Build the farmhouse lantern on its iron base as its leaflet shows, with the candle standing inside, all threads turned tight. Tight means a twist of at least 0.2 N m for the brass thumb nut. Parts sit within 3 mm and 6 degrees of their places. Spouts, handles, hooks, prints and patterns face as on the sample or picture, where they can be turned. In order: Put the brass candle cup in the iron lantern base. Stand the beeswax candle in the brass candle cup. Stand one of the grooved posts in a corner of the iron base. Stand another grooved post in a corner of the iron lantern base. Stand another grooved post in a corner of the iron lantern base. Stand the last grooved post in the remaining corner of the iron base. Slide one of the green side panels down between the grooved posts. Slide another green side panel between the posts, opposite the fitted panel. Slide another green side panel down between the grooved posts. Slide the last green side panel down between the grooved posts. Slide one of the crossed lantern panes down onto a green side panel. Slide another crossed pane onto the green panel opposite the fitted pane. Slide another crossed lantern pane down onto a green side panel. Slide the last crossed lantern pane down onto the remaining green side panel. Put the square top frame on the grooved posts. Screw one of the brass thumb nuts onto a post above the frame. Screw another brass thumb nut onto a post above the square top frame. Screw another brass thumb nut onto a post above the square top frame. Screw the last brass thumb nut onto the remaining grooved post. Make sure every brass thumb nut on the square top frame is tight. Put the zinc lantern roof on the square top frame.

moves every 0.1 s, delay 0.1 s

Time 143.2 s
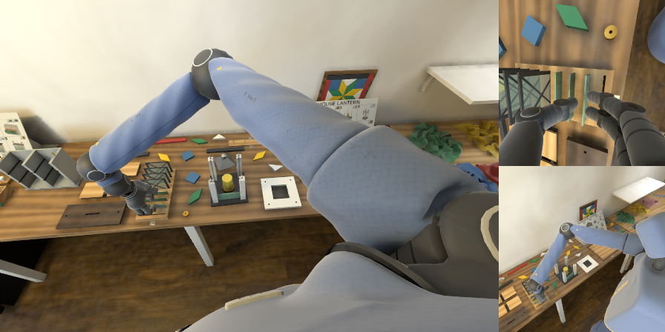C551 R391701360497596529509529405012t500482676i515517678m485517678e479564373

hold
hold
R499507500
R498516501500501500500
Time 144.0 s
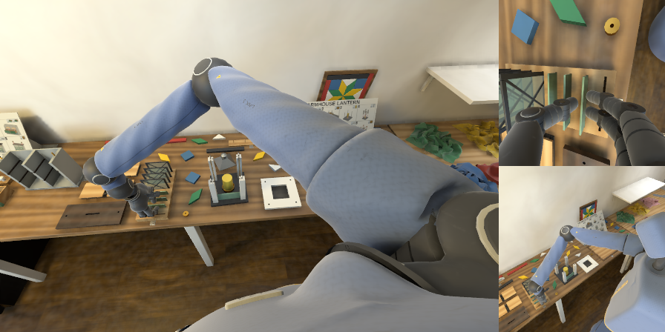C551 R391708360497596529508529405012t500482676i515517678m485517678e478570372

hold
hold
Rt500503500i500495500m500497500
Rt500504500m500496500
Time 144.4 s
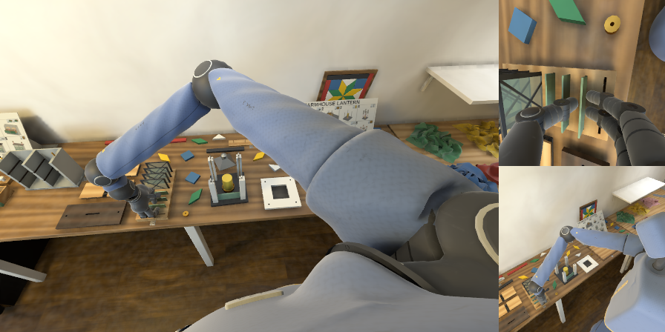C551 R391709360497596529508529405012t500482676i515517678m485517678e478570372

Rt500504501i500494500
Rt500504500i500494499m500496500
Rt500505500i500498500m500496501
Rt500500499i500500499m500496500
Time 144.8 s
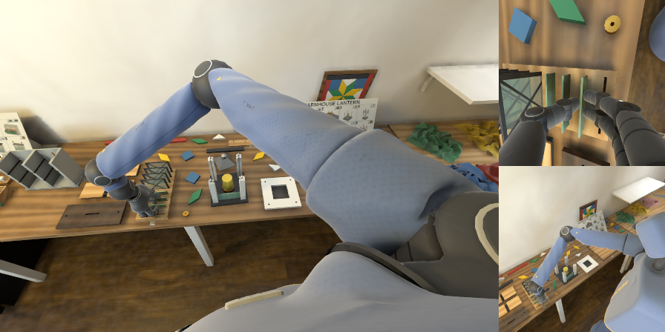C551 R391709360497596529508529405003t500486677i515511679m485512678e478570372

Rt500504498i500496498m500498499
Rt500511495i500490496m500493496
Rt500518491i500486494m500488494
Rt500519491i500485494m500486494
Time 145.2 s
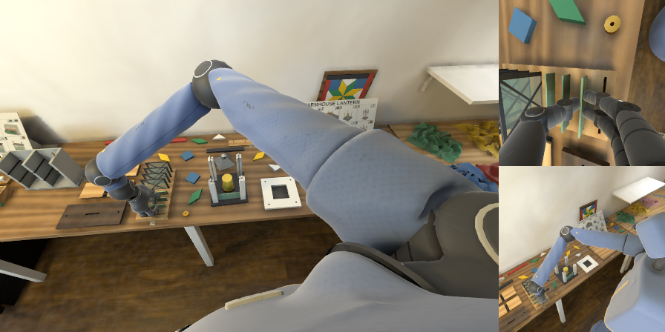C551 R391709360497596529509529405001t500488676i515511678m485511678e478570372

R500497499
R500487500i500485494
R500475500
R500462500499499500500e505475506
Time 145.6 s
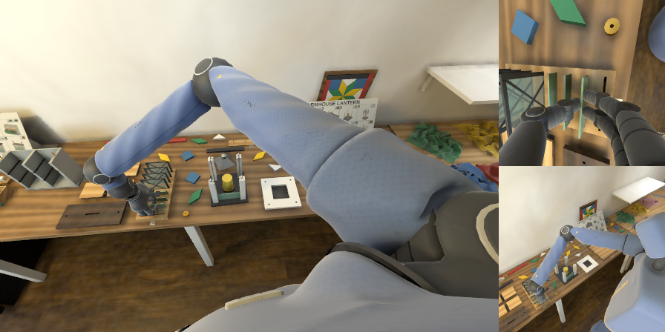C551 R391707360497596529508529405000t500489676i515511678m485511677e479569372

R502453501497499500500e510467509
R510447506496499500500
R519447513495499500500
R528451520494499500500
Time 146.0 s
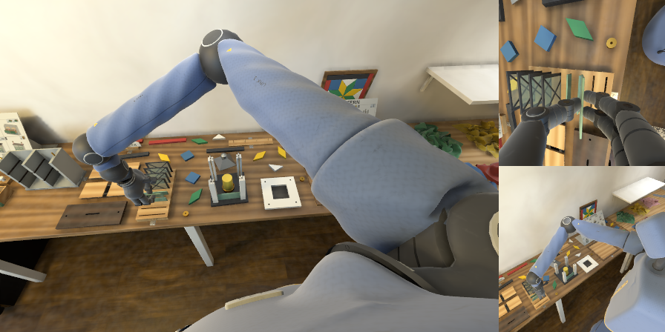C551 R394685363496597525510525404000t500489676i515510678m485511678e485555377

R535458525494500500500
R540464528494500500500
R541468529495499500500e554480517
R542470530495499500500e555479514
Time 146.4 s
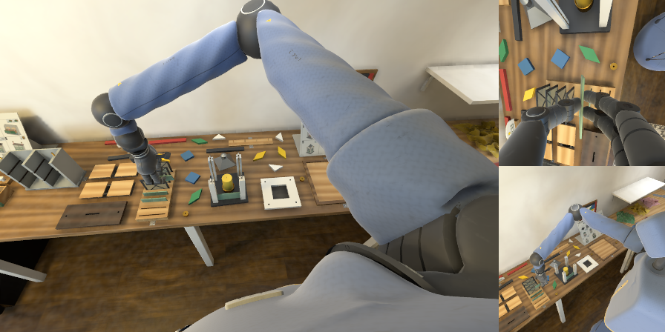C551 R409668374495598517511517402000t500489676i515510678m485511678e506543386

R542472530494499500500
R544476531494499500500
R546481533495499499500
R547488534495499499500e550494504
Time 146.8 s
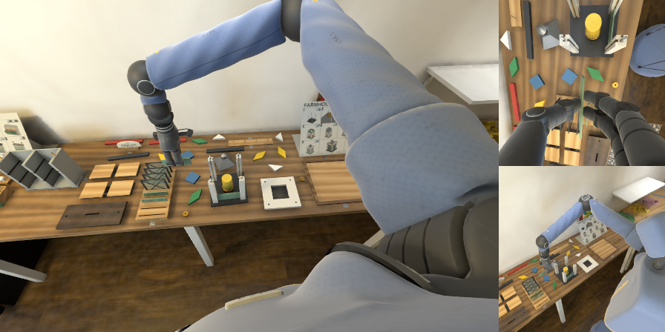C551 R428657388494599509512509401000t500489676i515510678m485511678e531536391

R547494534495499500500e549497502
R547498534495499500500e548501501
R547499534495499500500e546505500
R546501533495499500500e541504498
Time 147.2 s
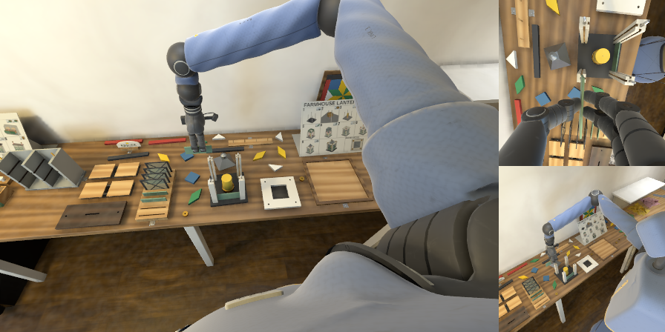C551 R446655402494600502514503401000t500489676i515510678m485511678e553533392

R544503531495500500500e536504497
R538505527496500500500t500516492i500485493m500486493e527508498
R531508522497499500500e519509499
R518515512e509510500
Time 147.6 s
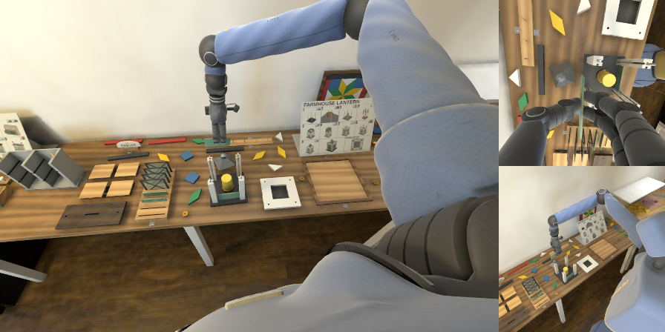C551 R465657416493600494515495401000t500489676i515510678m485511677e569535391

R506518503e501512501
R499511499e499508501
hold
R499498498
